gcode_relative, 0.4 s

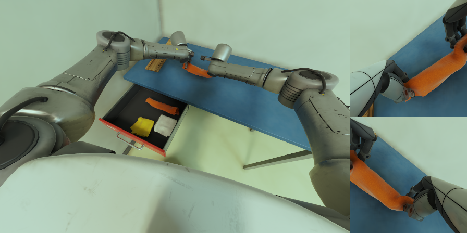R 807 -70 186, 0 0 -100, 99 -16 0, 0, tips 18 47 132, 26 63 135, 4 63 135, -11 57 131. L 848 113 186, -2 1 -100, -97 25 2, 0, tips 17 -41 135, 25 -57 136, 7 -57 137, -11 -52 132. Base. Head 14 60. Camera 124 17 729, 48 12 -87, 24 -97 0

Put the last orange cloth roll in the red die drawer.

T1 G91 G1 X-0.1 Y-0.1 Z6.6 A0.0 B0.0 C0.0 S0.0
T2 G91 G1 X0.2 Y-0.1 Z6.8
